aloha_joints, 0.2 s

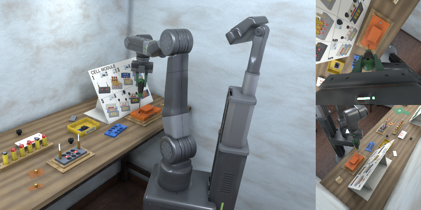R joints 48 19 77 0 84 -146, 312 -374 1036, 1 0 -100, -99 -14 -1, 31. Torso joints 342. Base. Camera 15 1059 1587, 12 -90 -41, -98 -17 8
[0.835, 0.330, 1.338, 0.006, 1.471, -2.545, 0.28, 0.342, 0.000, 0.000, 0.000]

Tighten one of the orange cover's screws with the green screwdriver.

[0.835, 0.329, 1.340, 0.005, 1.468, -2.082, 0.20, 0.342, 0.000, 0.000, 0.000]
